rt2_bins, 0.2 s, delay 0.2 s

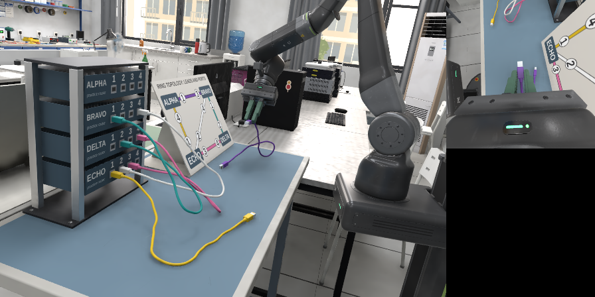R 473 -89 171, 15 64 -75, 97 -23 0, 13. Camera 374 1061 414, 15 -94 -29, -98 -18 11

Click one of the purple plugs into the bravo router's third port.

0 124 156 140 127 127 130 254
